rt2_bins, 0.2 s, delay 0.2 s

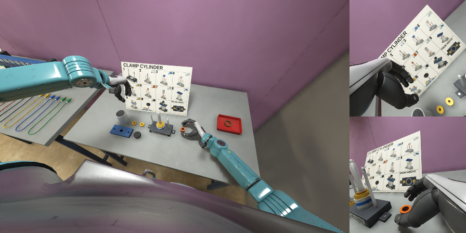R 450 53 31, 2 87 -50, 96 12 25, 45, tips 15 17 125, 21 77 125, 4 78 125. L 433 345 238, 0 0 -100, -100 0 0, 27, tips 15 -26 124, 24 -67 125, 7 -68 125. Base. Head 14 54. Camera 102 18 634, 57 14 -81, 25 -97 0

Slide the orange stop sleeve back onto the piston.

0 128 128 128 128 128 128 132 128 128 128 128 128 128 128 128 128 128 128 128 128 128 128 182 128 128 128 128 128 128 128 128 128 128 128 128 128 128
